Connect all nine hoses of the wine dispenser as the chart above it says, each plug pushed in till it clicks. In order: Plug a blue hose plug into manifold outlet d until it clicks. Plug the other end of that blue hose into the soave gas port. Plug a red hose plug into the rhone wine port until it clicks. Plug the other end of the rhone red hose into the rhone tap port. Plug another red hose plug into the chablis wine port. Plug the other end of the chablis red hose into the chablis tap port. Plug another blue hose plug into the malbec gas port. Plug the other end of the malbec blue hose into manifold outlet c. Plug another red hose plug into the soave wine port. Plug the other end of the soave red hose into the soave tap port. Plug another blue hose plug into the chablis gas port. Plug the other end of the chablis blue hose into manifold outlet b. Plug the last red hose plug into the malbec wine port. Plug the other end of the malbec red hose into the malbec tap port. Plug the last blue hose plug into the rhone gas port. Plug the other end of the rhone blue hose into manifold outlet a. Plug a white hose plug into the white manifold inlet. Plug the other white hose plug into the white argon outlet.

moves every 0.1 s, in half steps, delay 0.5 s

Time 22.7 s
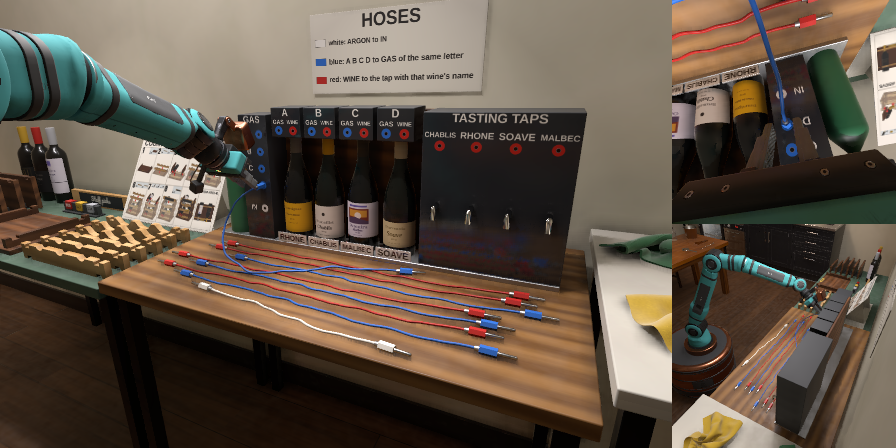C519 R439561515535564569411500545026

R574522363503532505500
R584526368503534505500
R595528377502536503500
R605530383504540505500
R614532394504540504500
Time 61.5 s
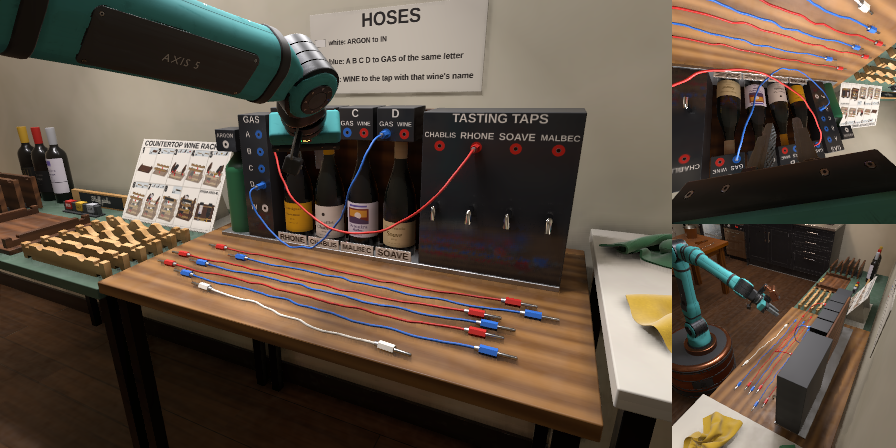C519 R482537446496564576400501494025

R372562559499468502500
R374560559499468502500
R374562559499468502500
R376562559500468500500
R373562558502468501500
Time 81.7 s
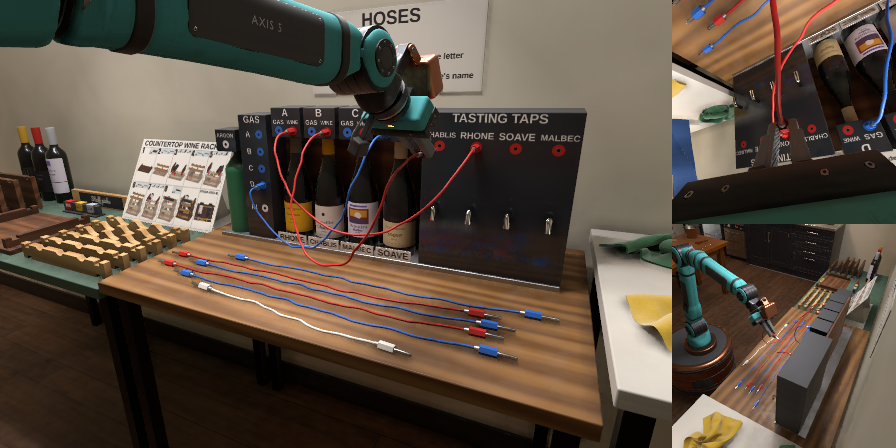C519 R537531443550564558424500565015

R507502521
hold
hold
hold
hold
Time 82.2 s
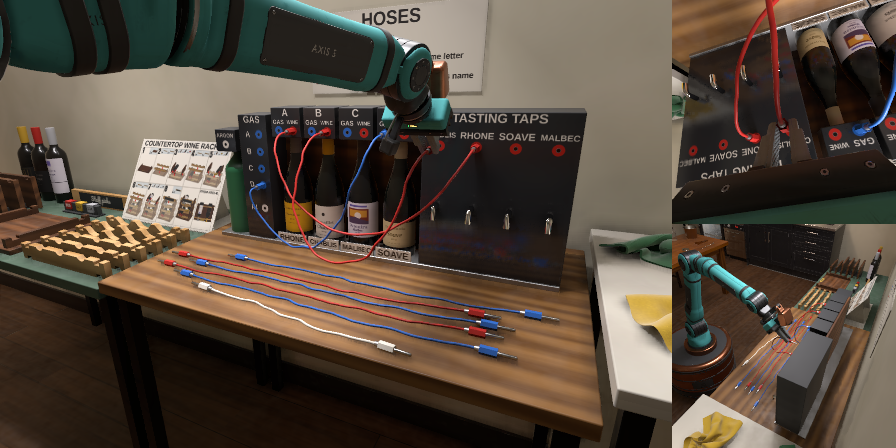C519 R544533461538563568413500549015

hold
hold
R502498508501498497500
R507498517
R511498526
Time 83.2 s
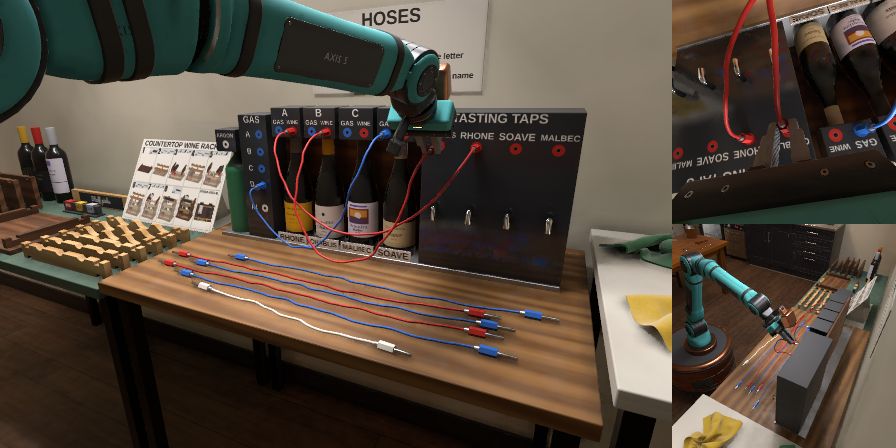C519 R546534465536562570411500546015

R515498535
R514498533
R510498524
R502498508
R499498503
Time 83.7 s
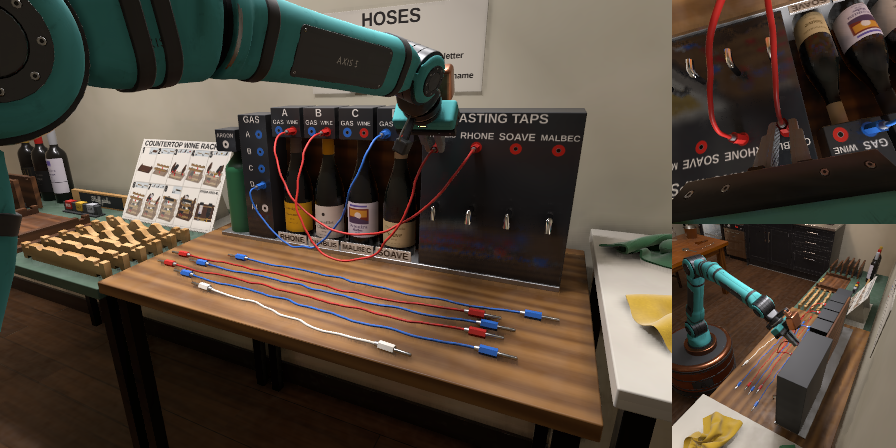C519 R548534470535563570411500545015

hold
hold
hold
R498498501
R497498499502500499510
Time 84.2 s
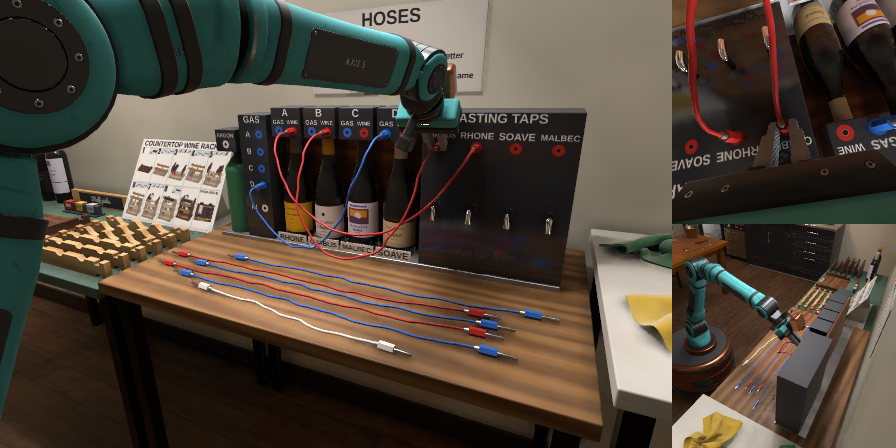C519 R550534474535563569411500545015

hold
hold
hold
R495492494
R487488478
R476480456
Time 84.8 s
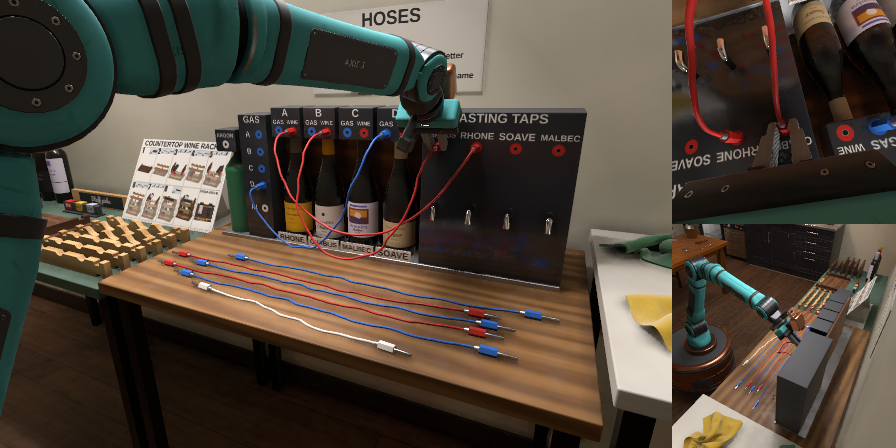C519 R550534474535562570411500545025

R460468426498500501500
R450460400498502501500
R446460379496506502500
R450466366496512502500
R463480359496522502500
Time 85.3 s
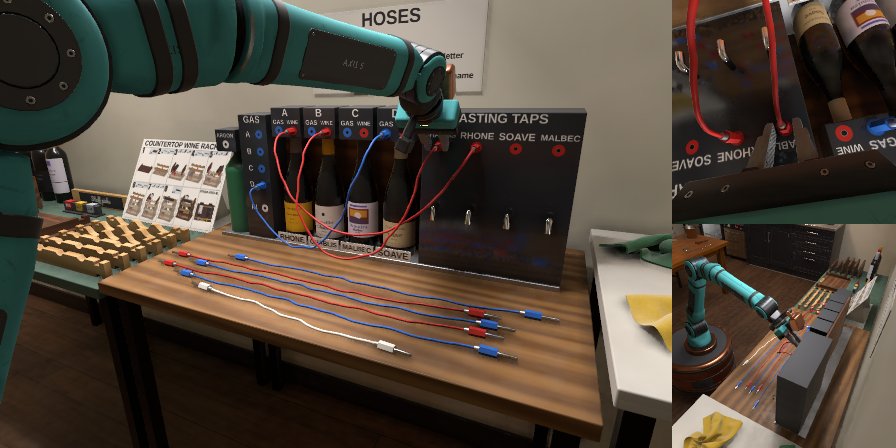C519 R550534473535562570411500545025

R479494355496532502500
R495510360498542501500
R509522366497546499500
R522536380497550500500
R533546392499552498500
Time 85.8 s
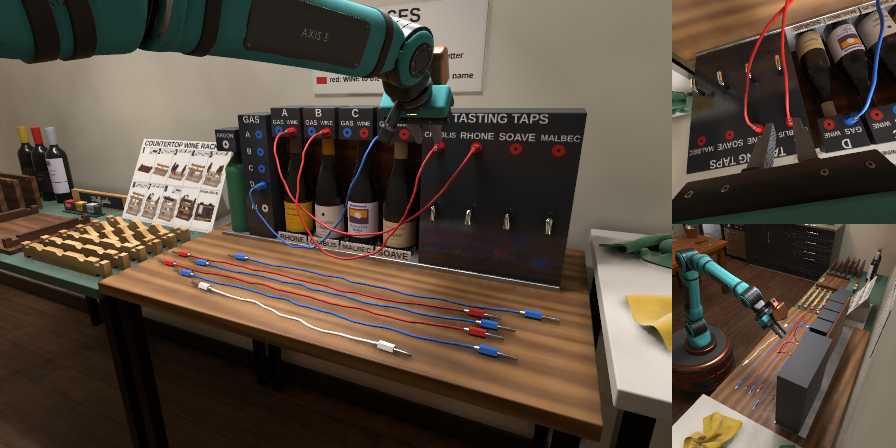C519 R541527451538563568412500548025

R541558409500552500500
R547568421500552500500
R554580435500552500500
R560586444498552499500
R563594451498552499500
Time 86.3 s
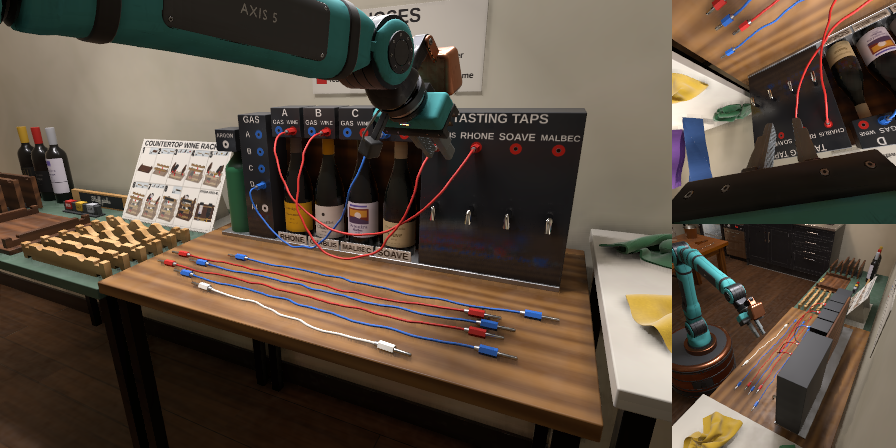C519 R541531424555564554430500571025

R564598456498552499500
R565598457499552497500
R566598458499552497500
R567598461500552498500
R567598467500552500500
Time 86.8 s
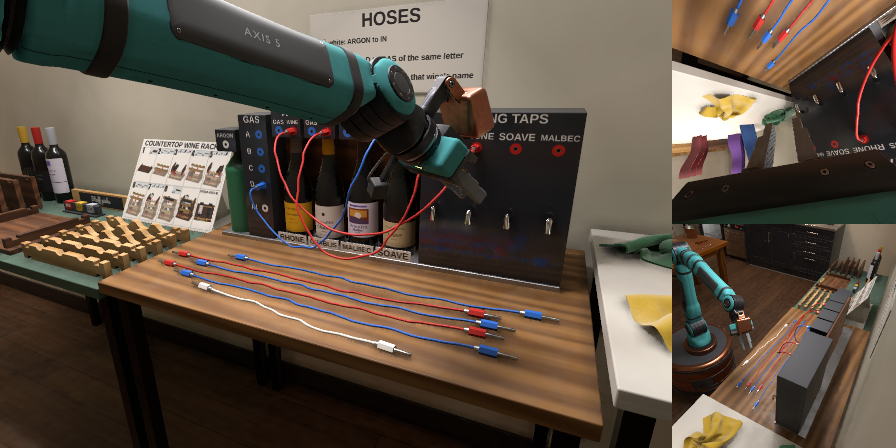C519 R553548409571564529462500593025

R568600487500552500500
R568598512498552500500
R566594547498550498500
R563586575498546498500
R558576591500542498500
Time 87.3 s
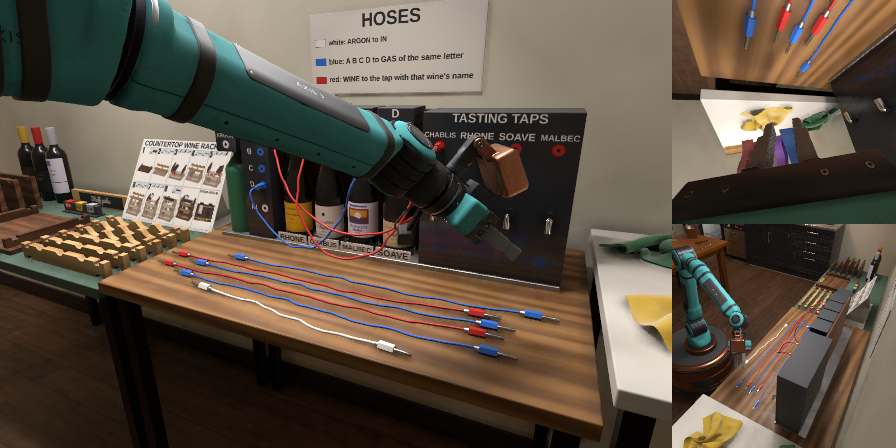C519 R565566401577564505493499600025

R550566593500536498500
R540552580500530500500
R529540562500522500500
R518524542500514500500
R510514526499508498500
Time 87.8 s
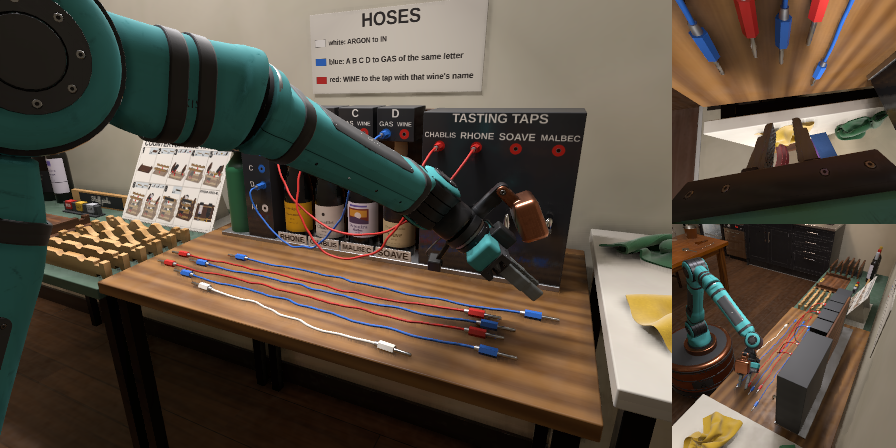C519 R578585407574564479527500596025

hold
hold
R500498500
hold
hold
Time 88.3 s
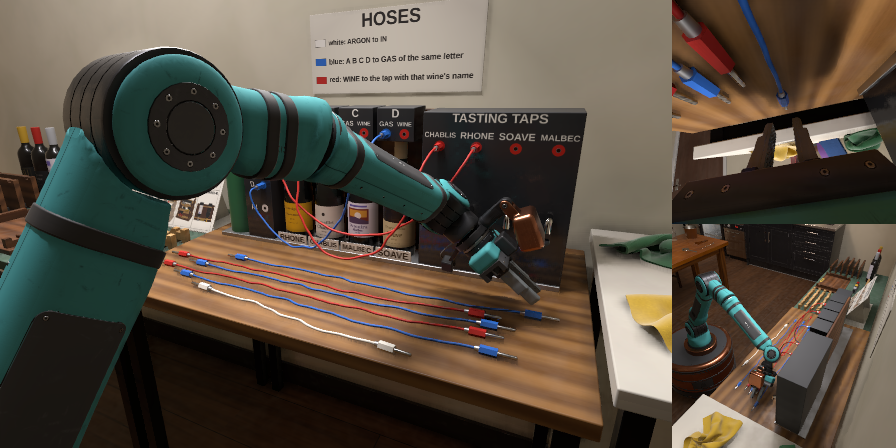C519 R586595421569564466544500590025

hold
hold
hold
hold
R497512499
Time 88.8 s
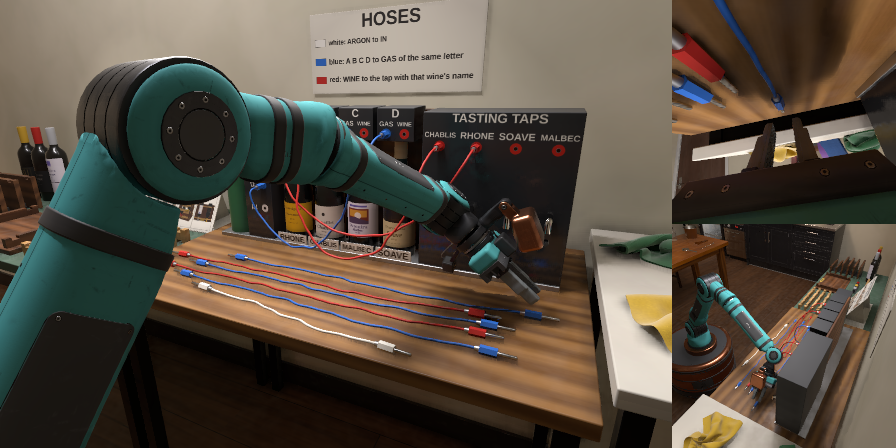C519 R586596423569564465545500589025

R497526499503502501500
R496538497
R497536499
R496530497
R497524499
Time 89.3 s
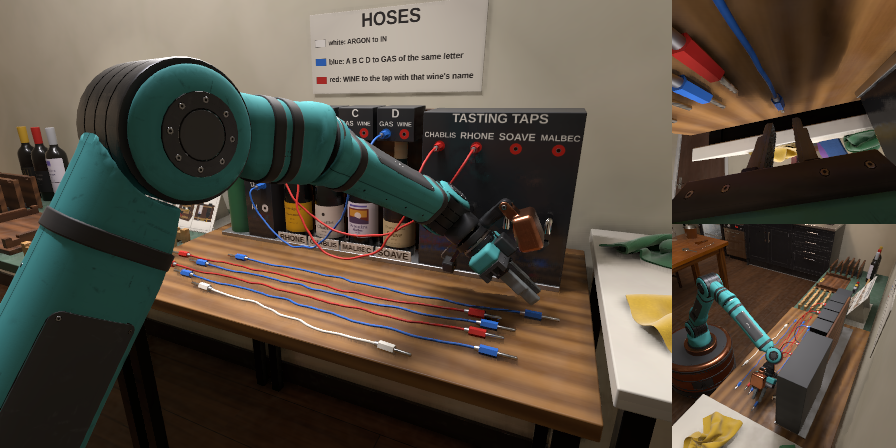C519 R586596423569564465545500589025

hold
R497506499
hold
R497498499500500500475
hold
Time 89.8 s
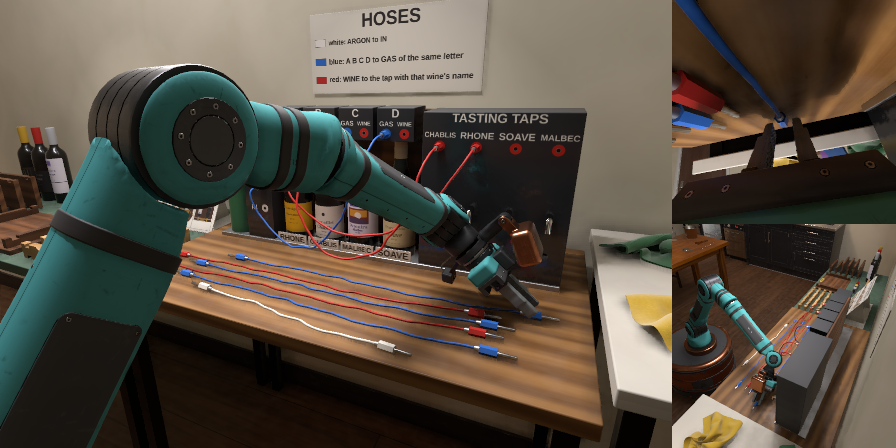C519 R586603422568564465546499589025

hold
hold
R499492498
R498470496500498500500
R494442489500496500500
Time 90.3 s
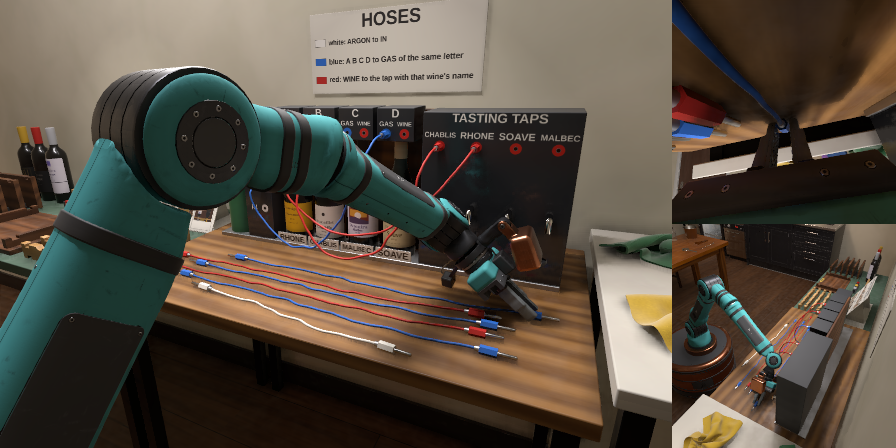C519 R586604422568564465546500589015

R481416467498488501500
R468404442495478503500
R456404419492470502500
R449406407492464501500
R442410407491462504500
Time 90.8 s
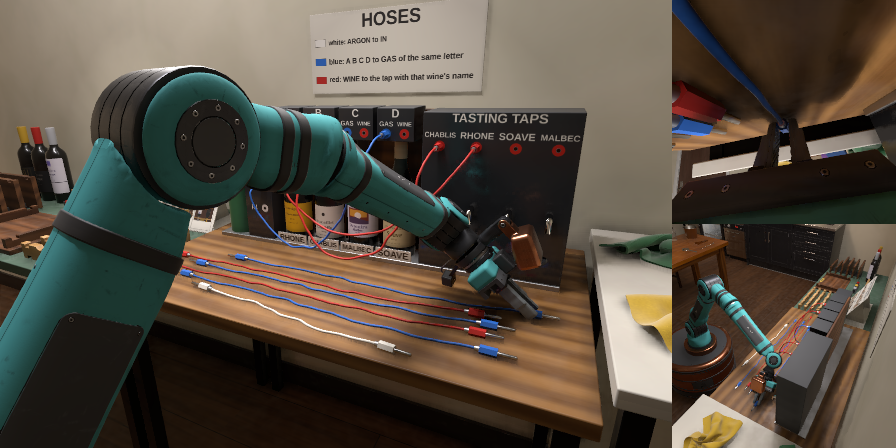C519 R586602422568565466545500589015

R434410417489460504500
R420410452485460504500
R406412490482460502500
R397418530480462501500
R393424555478464500500
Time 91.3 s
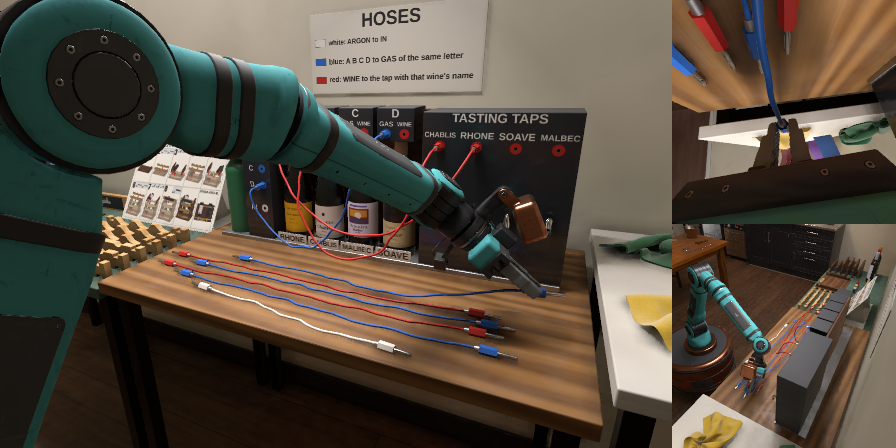C519 R579585409573564475529504596015

R393428569478466499500
R392428574478466498500
R392430573478466497500
R392430574478466496500
R392430573478466497500
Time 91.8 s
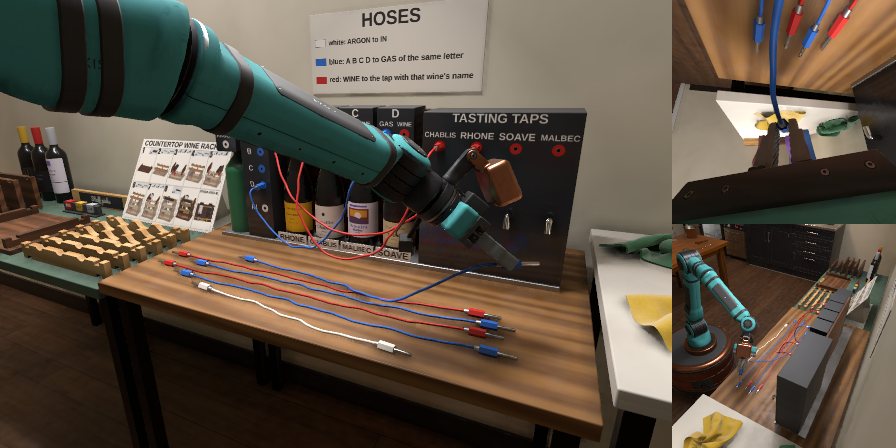C519 R562568404577563488502516599015

R392430575478466496500
R391430574479466493500
R392430574479466492500
R391430574480466491500
R392428575482466491500
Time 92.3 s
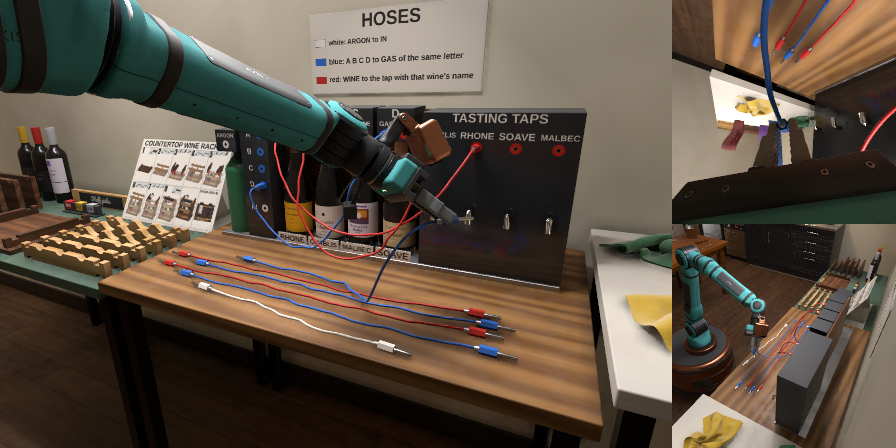C519 R541554419579561497480531593015

R391430573483466490500
R393432575481466488500
R399436583482464487500
R410442592481462485500
R427454602483462483500
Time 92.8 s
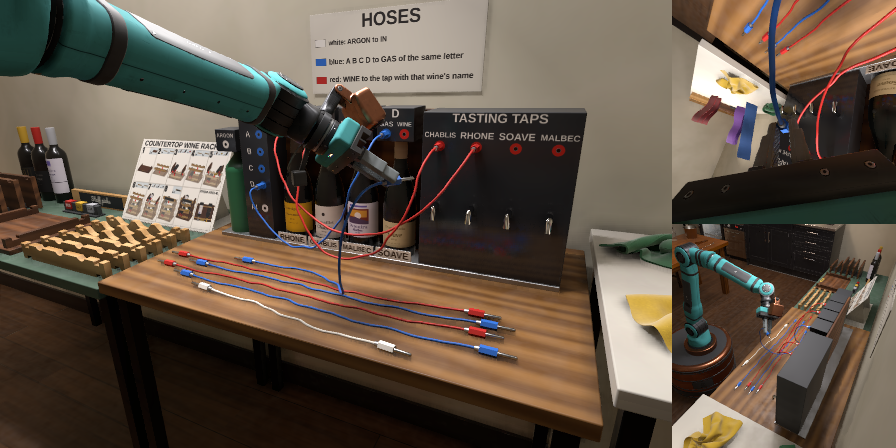C519 R519540434582557507461546580015

R445468610484462482500
R468482617486462482500
R487494619489462483500
R506504619491464484500
R515512615492466484500
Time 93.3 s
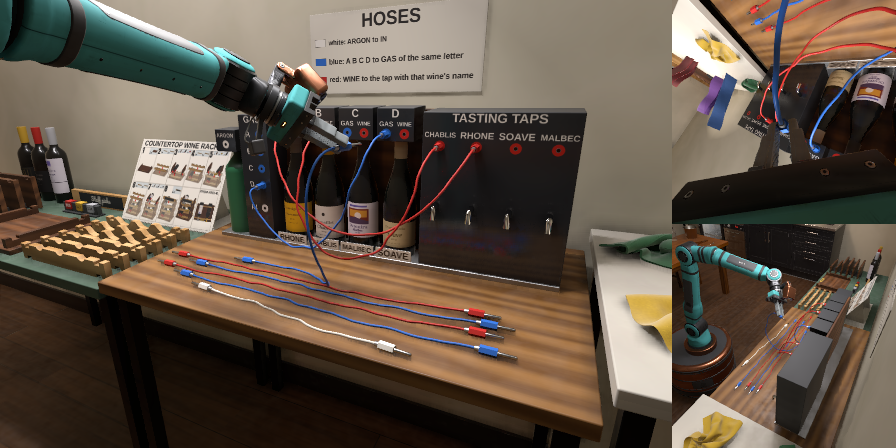C519 R499528451583551520448560561015

R518514597495472486500
R516512576497478488500
R512506549497486492500
R510504532500490496500
hold
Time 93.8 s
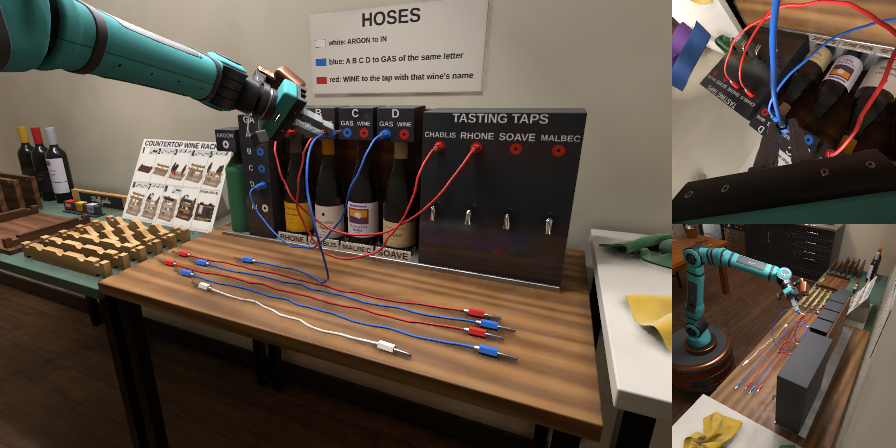C519 R494526477581544538443572539015

hold
hold
hold
hold
hold
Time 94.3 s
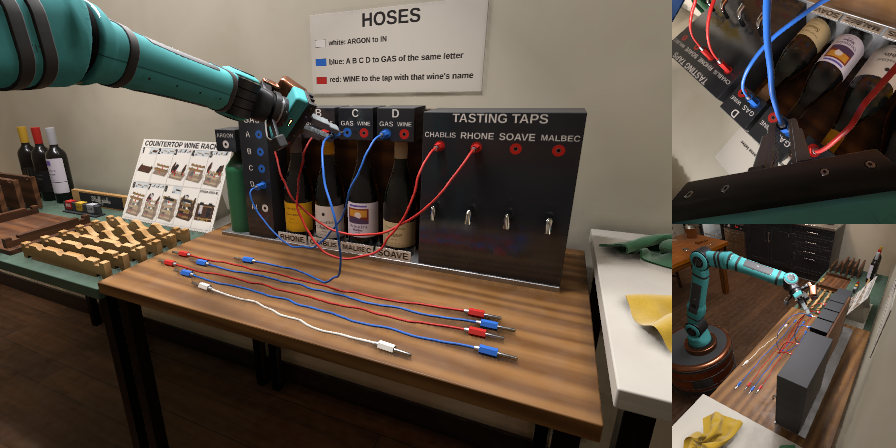C519 R496528489579540546443576531015

R504498498
hold
hold
R501496497
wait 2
R502498504499496498500
R506500511497494499500
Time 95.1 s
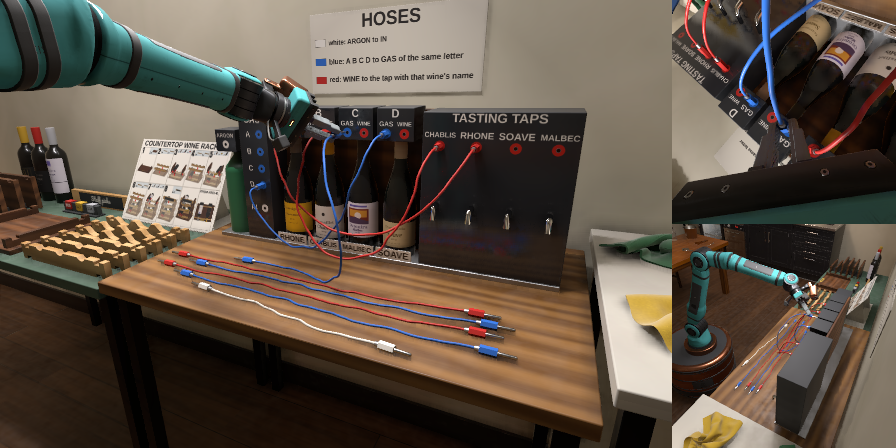C519 R497528489579540547443576531015

R512500518497492499500
R515500524
R516500528
R515498531
R515496531
R515496531
R517498534
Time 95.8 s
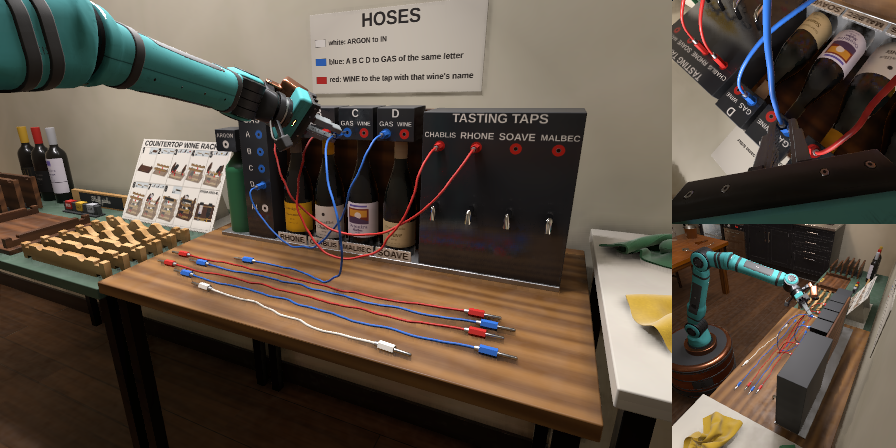C519 R498528490578540548443577529015

R516498532
R513498523
R505498506
hold
hold
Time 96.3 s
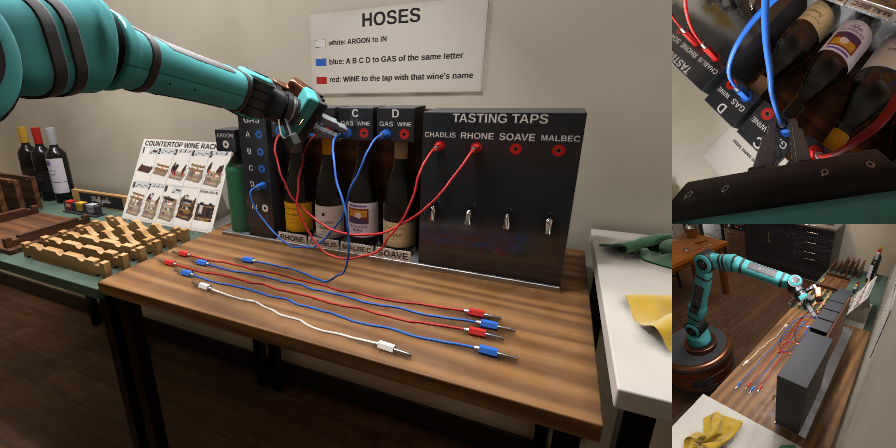C519 R501528496578541548442577528015

hold
R500498500
R499498498502498499510
hold
hold
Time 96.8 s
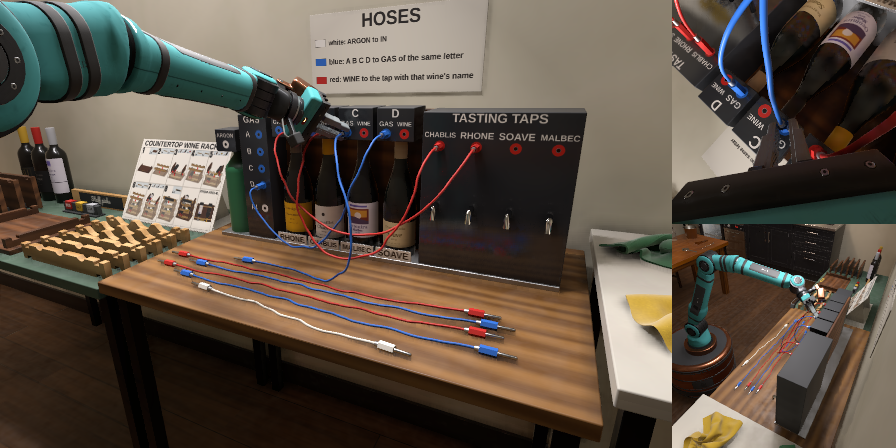C519 R502528499578541548442577528015

hold
R498494492
R491490478503500505500
R481482456506502513500
R464470426510502524500
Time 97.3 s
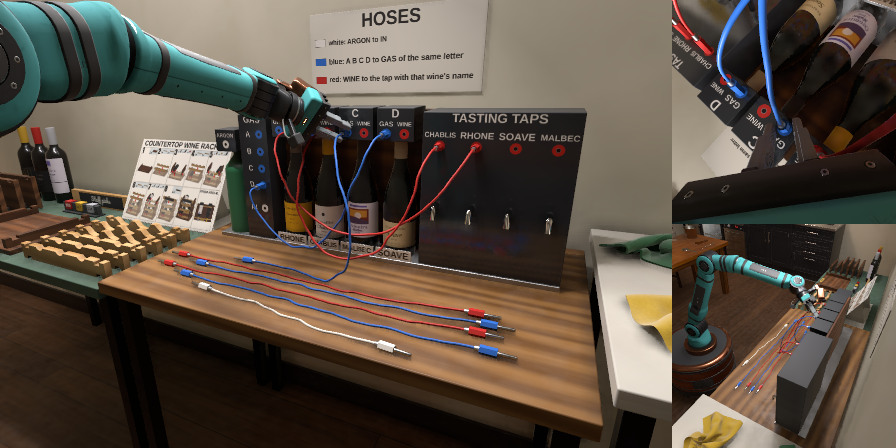C519 R502529499578540549443577528025

R450462404514502533500
R439460390515500539500
R427464384515494539500
R415476390514484538500
R402488398513476536500
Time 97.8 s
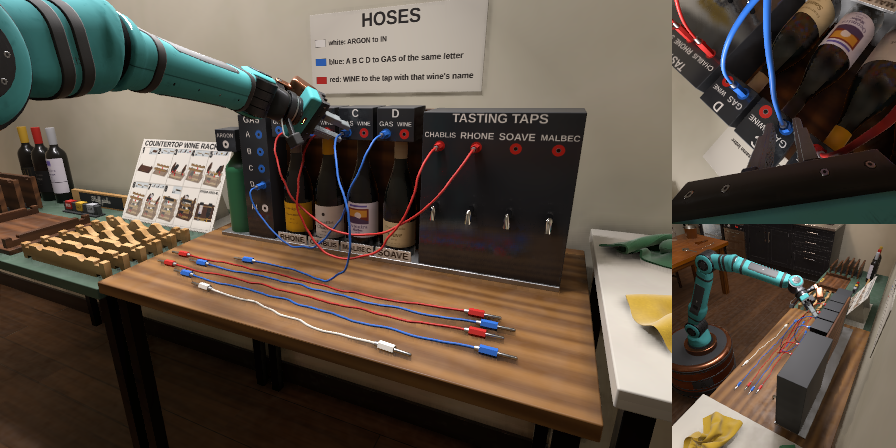C519 R501528496577541549441575529025

R398502414510466531500
R396516430507460527500
R400530446504456522500
R402540458502454522500
R409550471501454520500
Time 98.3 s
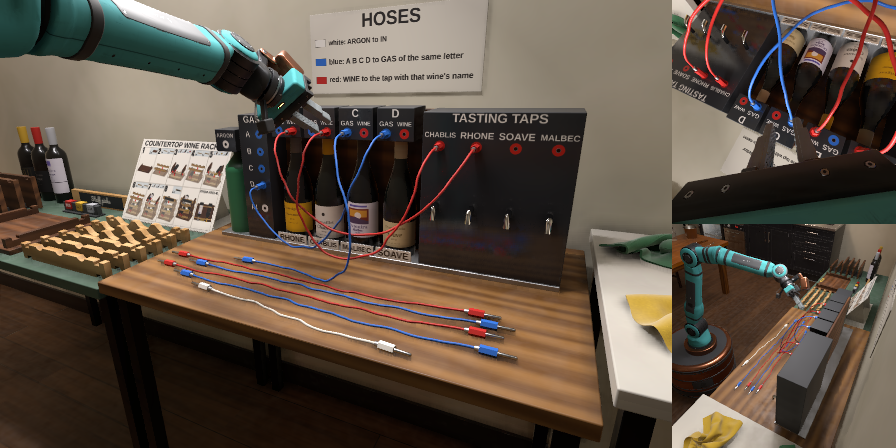C519 R489521476564553556424556534025

R414560481501452520500
R421570493500452520500
R424580502499452520500
R430588511497454520500
R432596519496452520500
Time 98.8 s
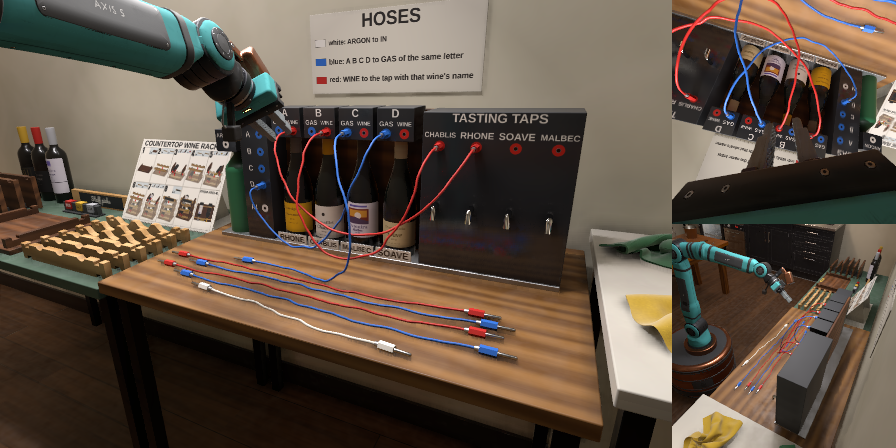C519 R468525462537559572409539514025

R435600524495452519500
R436600526494452519500
R436602527492452519500
R437602526491452518500
R438602525490452517500
